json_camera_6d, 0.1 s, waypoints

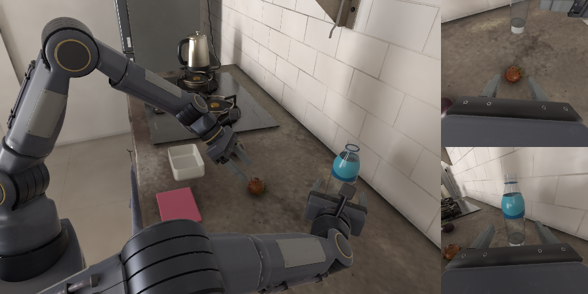R 281 103 694, 45 -36 82, 89 26 -37, 88. L 68 61 830, 66 71 23, -29 53 -80, 60. Camera 586, 2 -83 -55
{"right": {"position": [0.281, 0.103, 0.694], "rotation": [0.081, -0.893, -0.442, 0.891, 0.264, -0.370], "gripper": 0.088}, "left": {"position": [0.068, 0.061, 0.830], "rotation": [0.693, -0.460, -0.555, -0.289, 0.527, -0.799], "gripper": 0.060}}

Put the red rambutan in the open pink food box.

{"right": {"position": [0.281, 0.103, 0.694], "rotation": [0.081, -0.893, -0.442, 0.891, 0.263, -0.370], "gripper": 0.088}, "left": {"position": [0.072, 0.067, 0.832], "rotation": [0.695, -0.458, -0.555, -0.291, 0.526, -0.799], "gripper": 0.060}}
